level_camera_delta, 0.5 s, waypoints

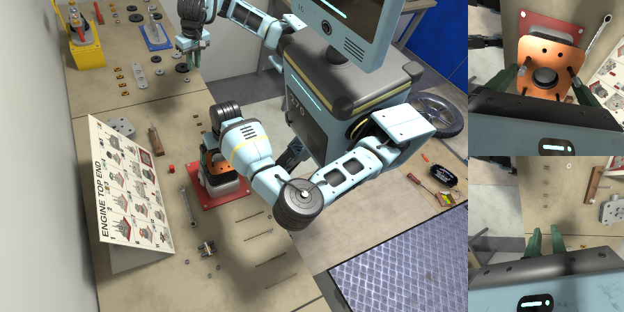R -95 638 867, 0 100 -1, -78 0 -63, 20. L 17 756 548, -2 100 4, -91 0 -41, 108. Base. Camera 920, 7 81 59, 100 -8 0

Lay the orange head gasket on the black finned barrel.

R500500500 L500494500500500500502
